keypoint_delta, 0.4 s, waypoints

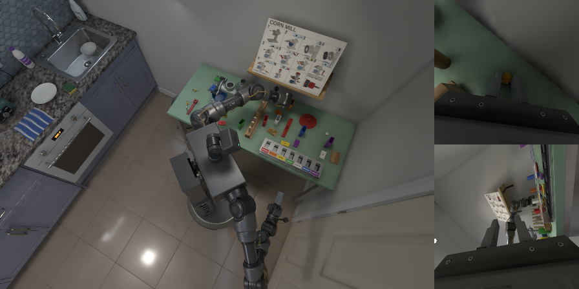R 314 1350 235, 36 -25 90, -2 96 28, 34. L 375 1472 984, -1 77 64, 100 0 2, 21. Base. Camera 1489, -4 92 38, 100 5 0

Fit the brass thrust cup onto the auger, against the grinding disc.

R500500500 L500481500479499499521499500 B500500500
